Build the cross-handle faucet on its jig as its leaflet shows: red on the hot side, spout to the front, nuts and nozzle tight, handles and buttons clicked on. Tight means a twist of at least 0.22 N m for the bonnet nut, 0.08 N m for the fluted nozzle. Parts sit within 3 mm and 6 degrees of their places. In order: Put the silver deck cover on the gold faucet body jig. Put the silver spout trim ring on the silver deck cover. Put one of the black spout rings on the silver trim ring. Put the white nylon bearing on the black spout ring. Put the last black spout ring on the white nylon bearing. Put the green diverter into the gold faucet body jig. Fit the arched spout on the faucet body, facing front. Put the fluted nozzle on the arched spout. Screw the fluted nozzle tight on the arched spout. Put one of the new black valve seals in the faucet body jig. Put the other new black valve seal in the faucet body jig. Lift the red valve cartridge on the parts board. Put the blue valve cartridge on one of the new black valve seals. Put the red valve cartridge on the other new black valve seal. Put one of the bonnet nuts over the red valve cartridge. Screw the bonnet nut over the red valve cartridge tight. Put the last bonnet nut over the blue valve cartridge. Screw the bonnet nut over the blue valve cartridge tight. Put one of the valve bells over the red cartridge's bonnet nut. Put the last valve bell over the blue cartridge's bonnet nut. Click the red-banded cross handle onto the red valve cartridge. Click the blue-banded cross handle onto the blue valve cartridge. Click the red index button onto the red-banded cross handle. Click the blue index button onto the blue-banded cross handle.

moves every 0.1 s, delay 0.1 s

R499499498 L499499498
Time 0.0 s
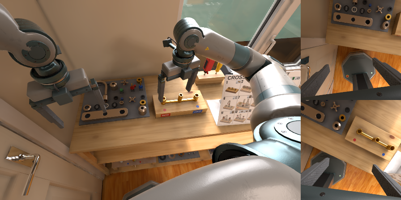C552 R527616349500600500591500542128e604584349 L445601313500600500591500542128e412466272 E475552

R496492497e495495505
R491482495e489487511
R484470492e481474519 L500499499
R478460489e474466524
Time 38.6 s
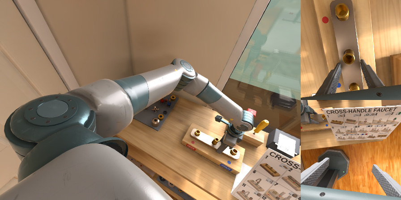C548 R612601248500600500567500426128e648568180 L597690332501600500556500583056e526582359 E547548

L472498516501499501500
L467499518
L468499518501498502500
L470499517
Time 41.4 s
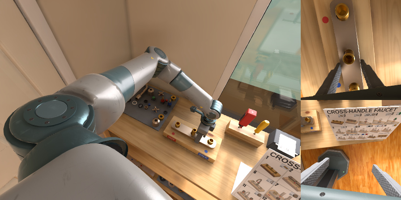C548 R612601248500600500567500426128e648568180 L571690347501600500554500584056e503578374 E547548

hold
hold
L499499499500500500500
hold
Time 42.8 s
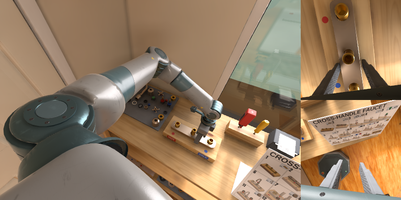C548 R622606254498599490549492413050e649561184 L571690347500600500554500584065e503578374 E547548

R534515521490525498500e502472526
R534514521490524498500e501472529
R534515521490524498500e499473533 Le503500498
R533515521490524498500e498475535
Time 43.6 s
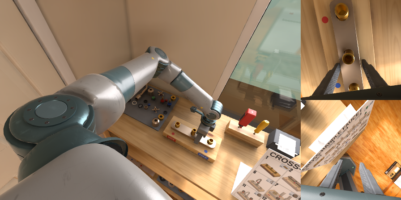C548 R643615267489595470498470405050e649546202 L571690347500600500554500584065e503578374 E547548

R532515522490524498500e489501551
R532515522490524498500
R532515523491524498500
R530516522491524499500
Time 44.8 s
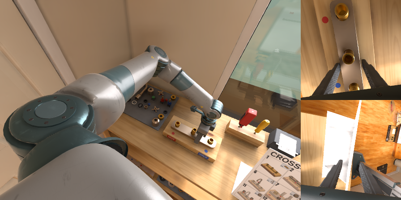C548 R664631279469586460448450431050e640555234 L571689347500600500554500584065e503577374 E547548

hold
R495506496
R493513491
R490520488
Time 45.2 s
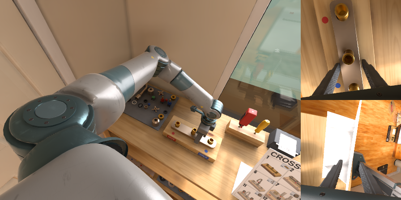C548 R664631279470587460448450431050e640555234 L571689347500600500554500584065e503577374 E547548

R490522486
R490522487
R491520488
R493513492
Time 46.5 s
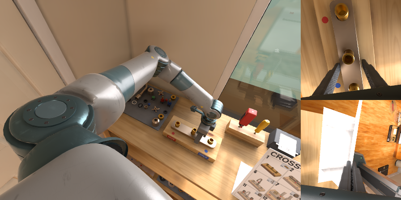C548 R660642274470587460448450431003e643560227 L571689347500600500554500584065e503577374 E547548

R499499498
R499499497
hold
R499499497
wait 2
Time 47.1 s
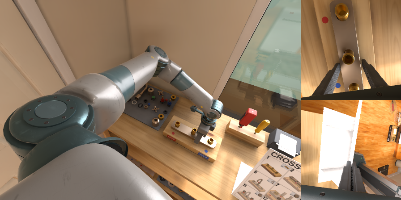C548 R660642274470587460448450431003e643560226 L571689347500600500554500584065e503577374 E547548

R493499503500499500500
R486499507
R481499512
R478499514500499500500
R478499515500499500500
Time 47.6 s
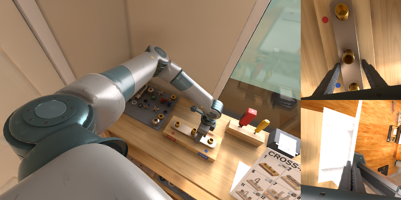C548 R657642275470587460448450431003e643560227 L571689347500600500554500584065e503577374 E547548

R478499514500498500500
R478499514
R478499514500498500500
R478499514
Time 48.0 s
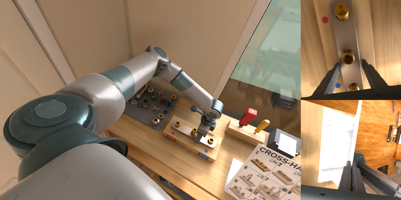C548 R651642280471587459449450430003e642560230 L571689347500600500554500584065e503577374 E547548

R479499514
R479499514500499500500
R480499513
R485499509500499500500
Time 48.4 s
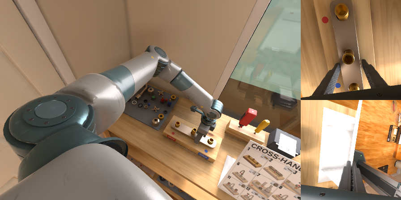C548 R645642285472587459450450429003e640560233 L571689347500600500554500584065e503577374 E547548

hold
hold
hold
hold
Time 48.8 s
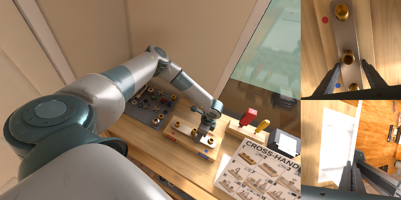C548 R641642287472587459451450429003e640561235 L571689347500600500554500584065e503577374 E547548

R498499499500500500537 L499486499
R499497500 L499473500
R503486505 L499457500
R507473511 L497450501
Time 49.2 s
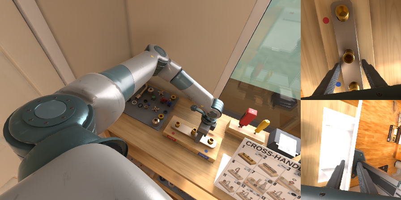C548 R641642287472587459451450429040e640561235 L571686347500600500554500584065e502575375 E547548

R510460516 L488456507
R510453516501499499500 L476467516
R504454503504497498500 L463481525
R494458487508494496500e516468468 L455490531e455486515
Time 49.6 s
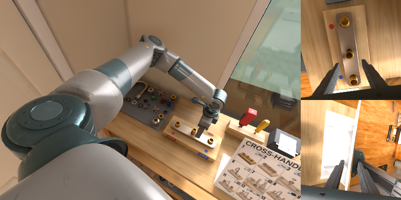C548 R644632291472587459451450429040e638556239 L568673349500600500554500584065e497567379 E547548

R485464470511491495500 L449497535
R479469458513490494500 L446500537
R474473451515489494500 L443503538
R471474447516488494500 L442505540
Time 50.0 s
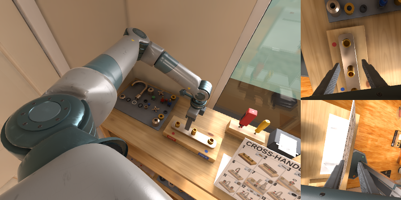C548 R642622287478591464454458422040e644546224 L556670358500600500554500584065e482563383 E547548

R469474445516488495500 L440507542500500500494
R469474444516488495500 L438508543e444495502
R469473444516488495500e503487421 L438509543
R468474444516488494500e498489423 L438508543
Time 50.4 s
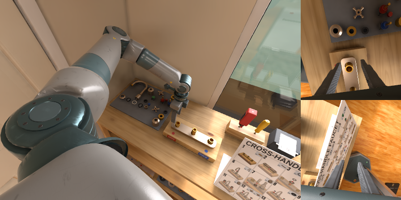C548 R633612270490598480464478409040e649540199 L536672373500600500554500584059e462562385 E547548

R470475448515488494500e495490427 L438508543
R474480456512490496500 L438508544
R481485467508493497500 L438509544
R489491481505496499500 L438509544
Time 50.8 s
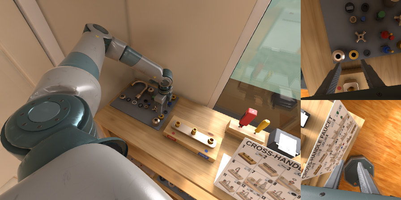C548 R624605254499600496475496403040e649536175 L517675387501600500555500584059e446560384 E547548

L438509544
L438509544
L438509543
L438508543
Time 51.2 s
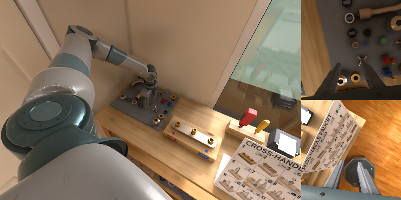C548 R622603250501600501478501402040e648536168 L498679401501600500555500584059e432561381 E547548

L438508543
L438507544
L438508543e486502494
L438508543e491504496
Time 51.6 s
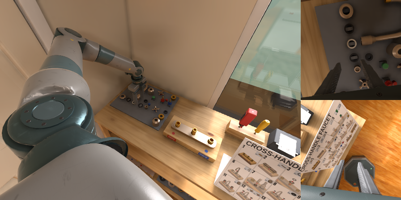C548 R622603250500600500478501402040e648536168 L479682415501600500554500584059e423561378 E547548

L438508543e496506498
L439508543
L444507540
L452505534
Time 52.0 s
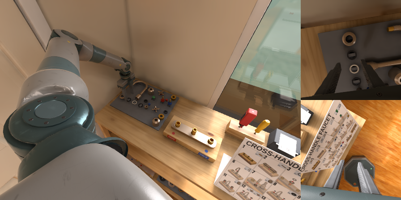C548 R622603250500600500478500402040e648536168 L460685429501600499554500584059e420563376 E547548

L465503524
L479501514
hold
L496499501501500501500
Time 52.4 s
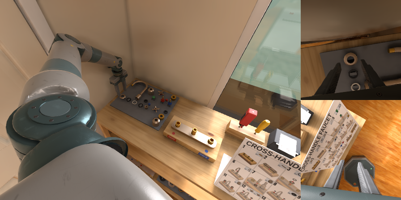C548 R622603250500600500478500402040e648536168 L448687438501600499555500584059e421566376 E547548

hold
L500498499
hold
hold
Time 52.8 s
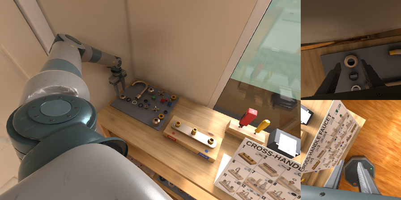C548 R622603250500600500478500402040e648536168 L447687439500600500555500584059e421566376 E547548

hold
R501500498 L502498498
hold
hold
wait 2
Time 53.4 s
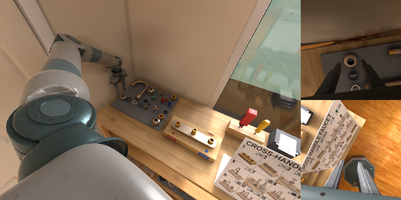C548 R622603250500600500478500402040e648537168 L447687439500600500555500584059e421566376 E547548

R500499499 L500509498
L500520498
L500527498500501500500
L501527498
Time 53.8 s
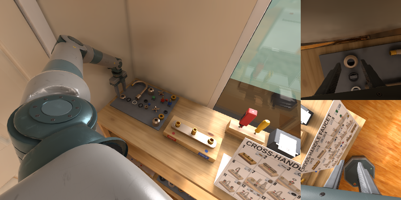C548 R622603250500600500478500402040e648537168 L447690439500600500554500584059e423568377 E547548

L500521499
L500513499
L499506498
hold
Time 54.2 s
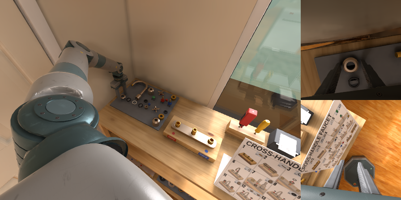C548 R622603250500600500478500402040e648536168 L447697438500600500555500583059e427573377 E547548

hold
L501499499500500500492
hold
hold
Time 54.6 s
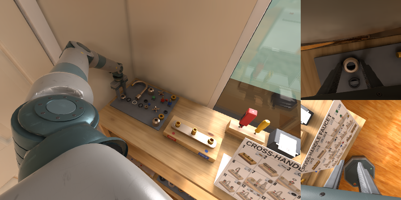C548 R622603250500600500478500402040e648536168 L447698438500600500555500583051e427574377 E547548

hold
hold
L500498498500500500488
hold
L500498499
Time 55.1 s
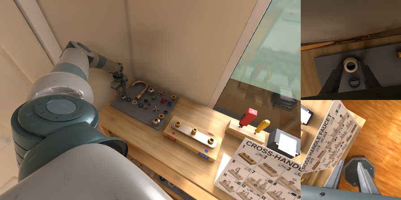C548 R622603250500600500478500402040e648536168 L447698438500600500555500583047e427574377 E547548

hold
L500489499
L500473499
L499466499
L499472498
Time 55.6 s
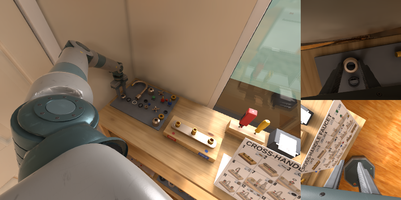C548 R622603250500600500478500402040e648536168 L447696438500600500555500583047e426572377 E547548

hold
hold
hold
hold
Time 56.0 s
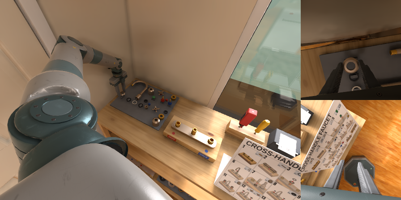C548 R622603250500600500478500402040e648536168 L447689438500600500555500583047e422568377 E547548

hold
L513495489500502500500
L527493479500505500500e499490501
L544491467500509500500e500484502
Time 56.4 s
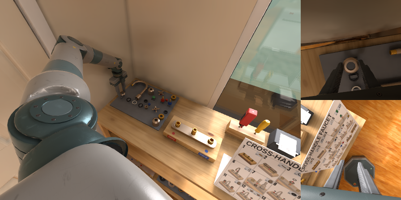C548 R622603250500600500478500402040e648536168 L448689438500600500555500583047e422568376 E547548

L554489460500511500500e502486503
L559488455500513500500e505488504
L561488454500513499500
L561488453500513499500
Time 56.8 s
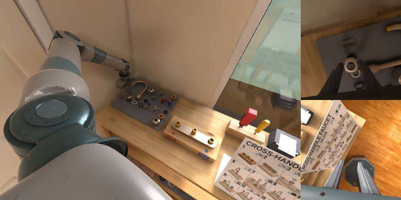C548 R622603250500600500478500402040e648537168 L463686427499600500564500577047e422563377 E547548

L561488453499513499500
L562487453499513500500
L562487454499513500500
L562488454500513500500e531497511
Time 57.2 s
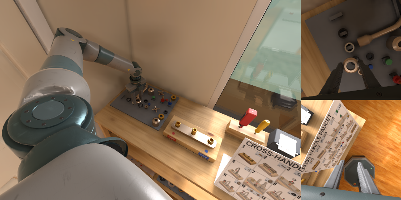C548 R622603250500600500478500402040e648537168 L479684415500600500573500568047e425561379 E547548

L562488454500513500500
L562488453500513500500
L562488453500513500500
L561488453500513499500
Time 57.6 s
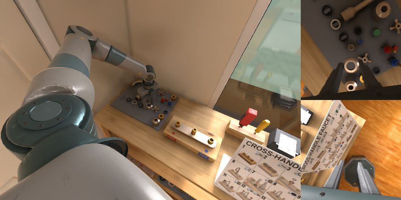C548 R622603250500600500478500402040e648536168 L501680399500600500583500556047e435561382 E547548

L561488454500513499500e550501509
L561488454499513499500e555500508
L562488454499513500500
L561489453499514500500
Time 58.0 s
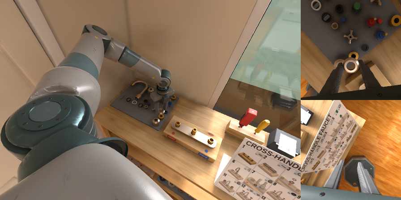C548 R622603250500600500478500402040e647536168 L517677387500600500589500545047e449561385 E547548

L561488454500513500500
L561488454500513499500
L561488454500513499500e567501495
L561489454500513499500
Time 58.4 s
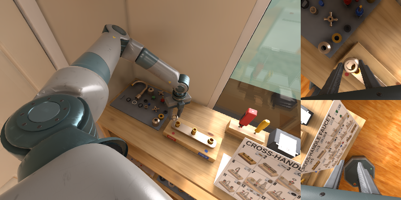C548 R622603250500600500478500402040e647536168 L536673372500600500595500532047e467562385 E547548

L560491455500513500500
L551497461500511500500
L540504469500509499500
L524506480500506499500
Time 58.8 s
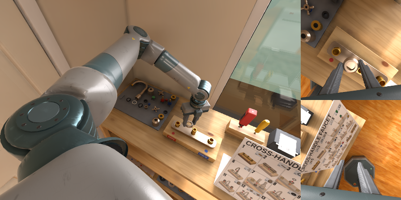C548 R622603250500600500478500402040e647536168 L557670357500600500599500517047e487562383 E547548

L512504490
hold
hold
hold
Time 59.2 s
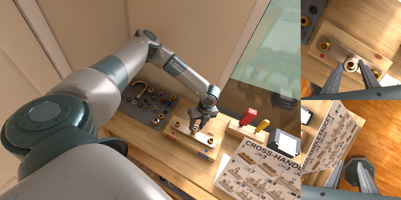C548 R622603250500600500478500402040e647536168 L564672352500600500599500512047e494564381 E547548

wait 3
L498500500
L497500500
hold
hold
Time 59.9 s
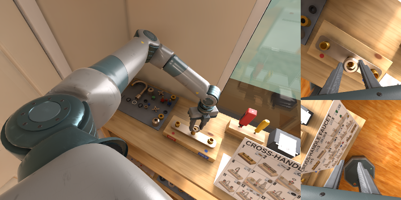C548 R622603250500600500478500402040e647536168 L564672352501600500599499512047e494564381 E547548

hold
hold
L499500500500500501500
L499502500
L499506499
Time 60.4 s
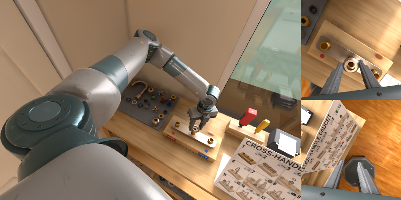C548 R622603250500600500478500402040e647536168 L563672352500600500599500512047e493564381 E547548

L499511499
L499518500501500500500
L499524500
L499526500
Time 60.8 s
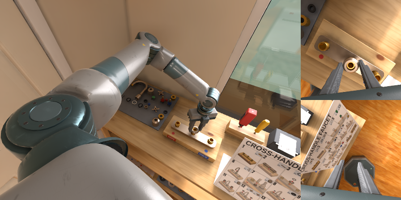C548 R622603250500600500478500402040e647536168 L564675352499600500599501512047e495566380 E547548

L499525499e506515495
L499518499e505511496
L499512499e505507497
hold
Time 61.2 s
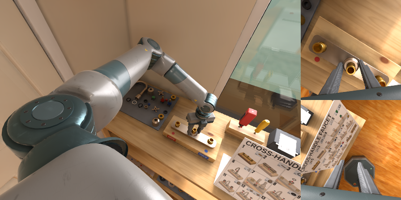C548 R622603250500600500478500402040e647536168 L563684352499600500599500512047e496571378 E547548

hold
hold
hold
L499500500500500500514
L499500500500500500510
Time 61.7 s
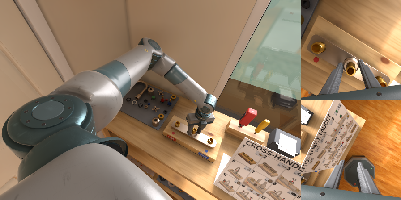C548 R622603250500600500478501402040e647536168 L564685352500600500599500512047e497571378 E547548

hold
hold
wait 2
L499491500
L499480500
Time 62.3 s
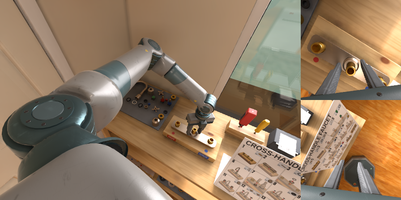C548 R622603250500600500478500402040e647536168 L564685352500600500599500512057e497571378 E547548

L499467500
L497461501
L488464507
L475472517
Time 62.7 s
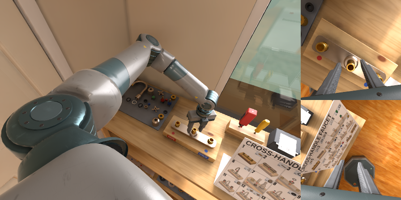C548 R622603250500600500478500402040e647536168 L563677352500600501599500512057e495567380 E547548

L460484529e459485512
L449494537500501500500e449489512
L442501542e441491511
L439506544500502500500e440496508
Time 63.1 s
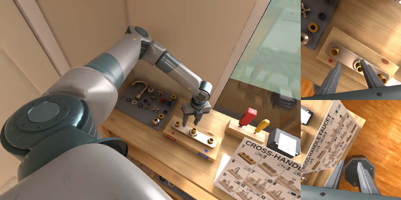C548 R622603250500600501478501402040e647536168 L556671358500600501599500512057e484561384 E547548

L438508544e440498505
L438509545500502500489e442499502
L438510545e445498500
L438510545500501501500
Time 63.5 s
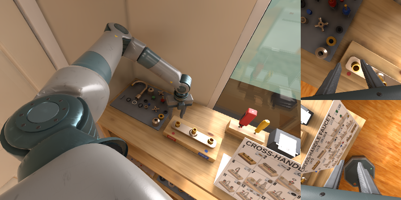C548 R622603250500600500478501402040e647536168 L536673374500600500600500510052e464560386 E547548

L439510544500501500500
L439509544500501500500
L439509544500502500500
L438509545e461499492
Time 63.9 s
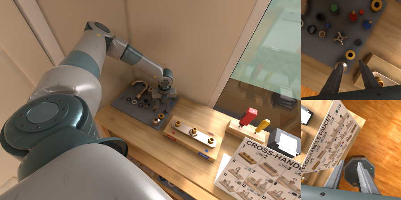C548 R622602250500600500478500402040e647536168 L517675388500600500600500508046e447559385 E547548

L438510545
L438510545
L438510544501501500500
L439509544501502500500
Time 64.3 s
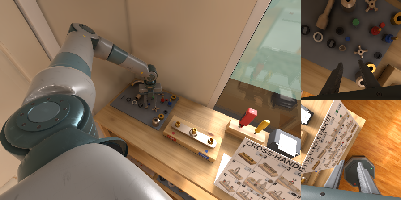C548 R622603250500600500478501402040e648536168 L501679400500600500600500507046e434559382 E547548

L439509544
L439509545
L439509545501501501500
L441509543501501501500e494507497
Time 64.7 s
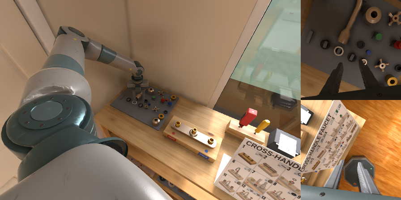C548 R622603250500600500478500402040e648536168 L480683416500600500600500505046e426561379 E547548

L449507537e499506499
L459505530501501500500
L474502518
L486500509
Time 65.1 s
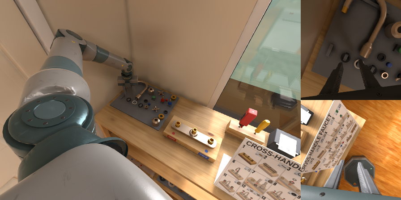C548 R622603250500600500478500402040e648536168 L463686429500600500600500504046e423563378 E547548

hold
hold
hold
L500499499
